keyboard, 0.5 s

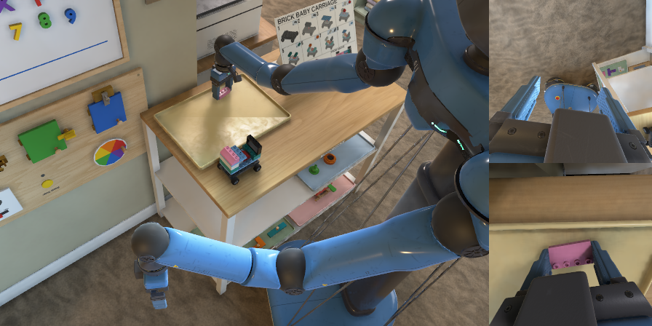R 3 1135 1219, 0 100 0, 66 0 75, 63. L -126 974 364, 0 100 0, -16 0 99, 94. Base. Camera 1155, 7 79 60, 100 -8 0

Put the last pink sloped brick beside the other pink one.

R> r6 x10
